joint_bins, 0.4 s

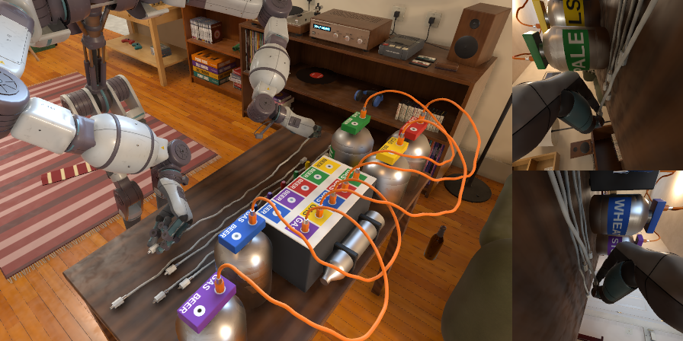R joints 106 35 -129 108 21 -103 76, 663 -308 61, 3 -84 -54, 100 -1 8, 1, tips 20 43 153, 24 74 155, 9 56 79. L joints 93 53 -110 107 4 -94 59, 681 422 61, 5 84 -55, -100 0 -7, 1, tips 20 -43 153, 24 -73 156, 9 -56 78. Torso joints 479. Base. Camera 1249 -584 781, -51 59 -63, 76 65 -1

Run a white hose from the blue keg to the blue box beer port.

149 148 143 154 148 130 125 0 128 132 127 128 124 127 128 128 128 142 128 147 143 160 115 128 0 129 123 126 129 132 125 128 128 128 128 128 128 128
